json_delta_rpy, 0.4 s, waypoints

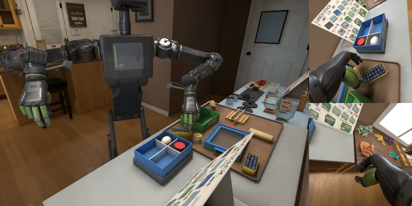R 442 -346 219, -7 0 -100, 100 1 -7, 17, tips 15 31 125, 24 63 125, 6 63 125, -10 41 66, -21 39 60. L 394 226 81, -1 0 -100, -95 32 1, 60, tips 15 -9 124, 24 -85 126, 6 -84 125, -10 -40 66, -21 -39 59. Base. Camera 1046 -131 512, -88 26 -40, 28 96 0

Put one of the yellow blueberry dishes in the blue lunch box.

{"right": {"position": {"x": -0.6, "y": 0.8, "z": 0.6}, "thumb": {"thumb_x": 0.0, "thumb_y": 0.1, "thumb_z": 0.0}, "middle": {"middle_x": 0.0, "middle_y": 0.3, "middle_z": -0.6}, "ring": {"ring_x": -0.1, "ring_y": -0.1, "ring_z": -1.5}, "little": {"little_x": 0.0, "little_y": 0.1, "little_z": -0.4}}, "left": {"position": {"x": -9.8, "y": 9.2, "z": -24.3}, "grip": 0.58, "thumb": {"thumb_x": 0.0, "thumb_y": -2.4, "thumb_z": 0.0}, "index": {"index_x": 0.0, "index_y": 0.7, "index_z": 0.0}, "middle": {"middle_x": 0.0, "middle_y": 0.2, "middle_z": 0.0}, "ring": {"ring_x": 0.0, "ring_y": 0.0, "ring_z": 0.1}, "little": {"little_x": 0.2, "little_y": 0.0, "little_z": 0.1}}}
